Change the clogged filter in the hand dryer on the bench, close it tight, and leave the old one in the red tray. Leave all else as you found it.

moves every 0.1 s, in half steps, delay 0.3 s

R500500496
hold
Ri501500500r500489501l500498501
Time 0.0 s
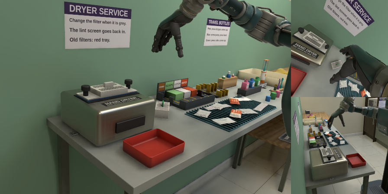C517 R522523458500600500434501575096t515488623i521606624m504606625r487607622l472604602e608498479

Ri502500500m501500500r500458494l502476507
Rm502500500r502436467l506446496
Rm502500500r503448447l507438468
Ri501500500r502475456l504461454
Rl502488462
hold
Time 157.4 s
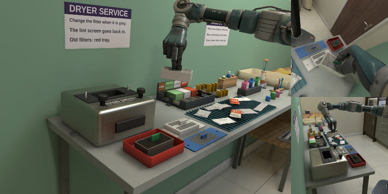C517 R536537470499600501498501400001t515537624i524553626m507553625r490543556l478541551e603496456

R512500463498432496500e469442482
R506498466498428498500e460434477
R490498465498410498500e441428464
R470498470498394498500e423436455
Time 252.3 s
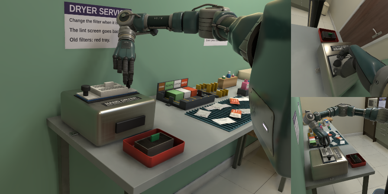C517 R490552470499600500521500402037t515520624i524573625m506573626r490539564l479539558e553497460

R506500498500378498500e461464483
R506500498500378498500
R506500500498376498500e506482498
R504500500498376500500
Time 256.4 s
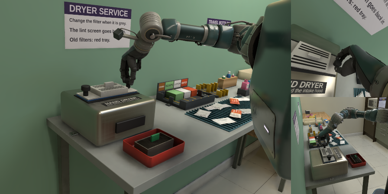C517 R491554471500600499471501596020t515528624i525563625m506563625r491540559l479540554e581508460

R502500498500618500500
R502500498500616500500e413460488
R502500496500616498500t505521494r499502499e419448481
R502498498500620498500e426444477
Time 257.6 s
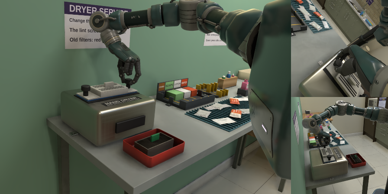C517 R490553470500600501579500439020t514528624i524563625m506563625r490542556l478541551e543492456

R502498500502626504500
R502498500502626504500e611546519
R502498500502626504500
R502498500502626504500
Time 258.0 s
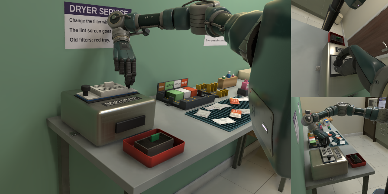C517 R490553471501600501506501400020t515528624i523564626m506563626r490543556l478541551e556496460

R502498500504622504500
R502498500502616506500
R500498500502578506500
R500498500500536504500
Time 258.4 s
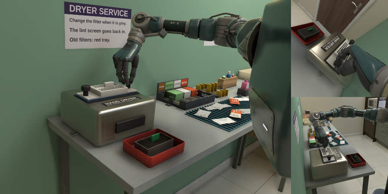C517 R490554471502600500429501429020t515528624i523564626m506563625r490543556l478541551e580507461

R500498498i498488496
hold
hold
R502498498500498502500t501512497i499493498m500495498
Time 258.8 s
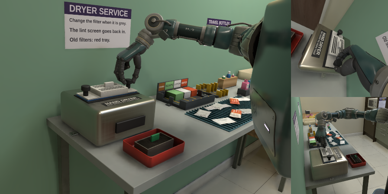C517 R490554471500600500409500458020t516528625i523564626m506562625r490543556l478541551e588511459

R502498498500496500500t500501500i500499500m500499500
Rt500499500i500501500m500501500
Rt500499500i500502500m500502500
Rt500499500i500502500m500502500
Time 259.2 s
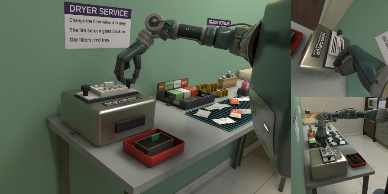C517 R490554471500600500410500456022t516527625i524565626m506563626r490543556l478541551e588512459

R502498498500492500500t500498500i500503500m500503500
R502498496500454500500t499492499i500507499m500510499r500498502l500499502
R500500496500412498500t499494499m500508499r500499504l500499503
R500500496498386498500t499497500i500504500r500497505l501497504
R500498496496380498500m500501500r500499506l501499505e378448508
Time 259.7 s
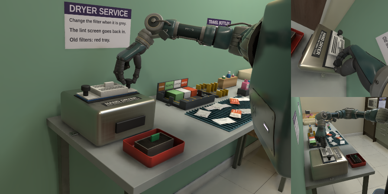C517 R491554471500600499412500452027t516525625i524568626m506566626r490543556l478541551e585510460

R502498494496378500500l500500503
R502496494498376500500r500501503l500500503
R504498494498376498500r500500502e389472483
R504498496498378498500r500500502
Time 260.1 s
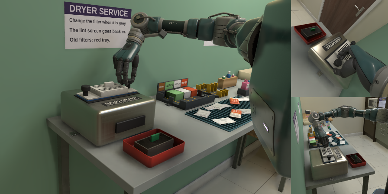C517 R490553471500600500470500405038t515520625i524573626m506573625r490540562l479539556e564500461

R504498498498378498500l501500501
R506498498500378498500r500500501e443472482
R506498498500376498500e461460483
R506496498500376498500
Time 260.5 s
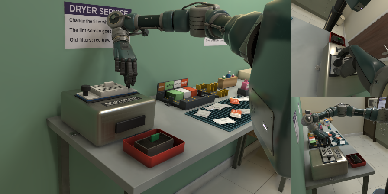C517 R490553470499600499552500414037t515521625i524573626m506573625r490540565l478539559e546496458

R504498498500378498500e504478496
R504500500500378500500
R504500500498378500500
R504498498498378500500e557500514
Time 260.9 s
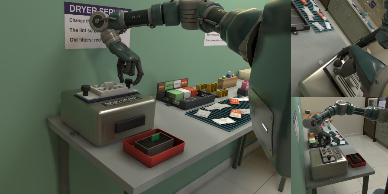C517 R491553470500600500599500483037t515521625i524573626m506573625r490540566l479539559e543490456

R502498498500380500500e569518517
R500498498500380500500e586546520
R500500498500380500500e601572519
R502500500500378500500
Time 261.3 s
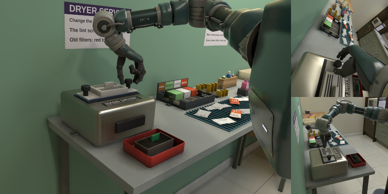C517 R492554471500600500570500571037t515521625i524573626m506573625r490540566l479539559e554490459

R502498500500378500500
R500498498500380498500
R498498498500380498500
R498500498500380500500
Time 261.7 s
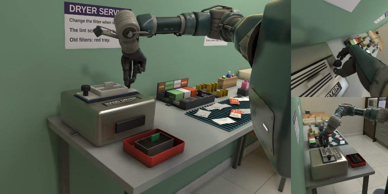C517 R491554471500600499504501600037t515521625i524573626m506573625r490540566l479539559e575504461

R500500498500386500500e573526479
R500500498498394500500
R500498498498418500500
R498496500498456502500
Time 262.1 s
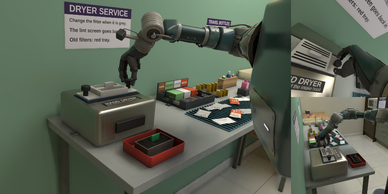C517 R491554471501600500422501563037t515521625i524573626m506573625r490540566l479539559e593515457

hold
hold
hold
R502498498500500500500t500504500i500497500m500498501
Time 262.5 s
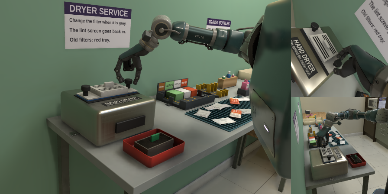C517 R491554471500600500404500530037t515521625i524573626m506573625r490540566l479539559e596514456

Rt500506500i500494500m500496501
Rt500506500i500494500m500495500
Rt500506500i500494500m500494500
Rt500501500i500494500m500494500
Ri500494500m500495500
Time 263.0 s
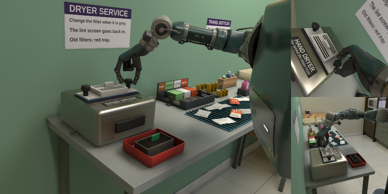C517 R491554471500600500404500530030t515525625i524569626m506570626r490540566l479539559e596514456

R500500498t500500499i500498499m500494499
Ri500499499m500494499
Rt500503499i500497499m500499499
Rt500511498i499494499m500498499r500500499
